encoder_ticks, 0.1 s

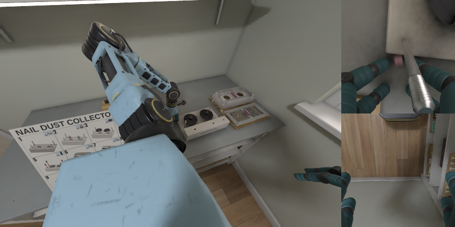R joints 108 22 -87 99 108 -97 -12, 411 -21 275, 0 0 -100, 0 100 0, 112, tips 19 -66 131, 19 66 131, -19 66 131, -19 -66 131. L joints 41 120 -85 124 89 -46 104, 212 494 16, -2 -1 -100, 14 -99 0, 20, tips 19 18 131, 19 -18 131, -19 -18 131, -19 18 131. Torso joints 701. Base. Head 72 49. Camera 76 77 578, 20 63 -75, 95 -30 0
3276,2297,1057,3171,3277,948,1914,112,19,-66,131,19,66,131,-19,66,131,-19,-66,131,2512,3409,1077,3456,3056,1527,3230,20,19,18,131,19,-18,131,-19,-18,131,-19,18,131,701,0,0,2048,2871,2603

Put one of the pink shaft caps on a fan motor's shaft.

3276,2297,1057,3171,3277,948,1915,112,19,-66,131,19,66,131,-19,66,131,-19,-66,131,2512,3408,1076,3455,3054,1528,3233,20,19,16,131,19,-16,131,-19,-16,131,-19,16,131,701,0,0,2048,2870,2603
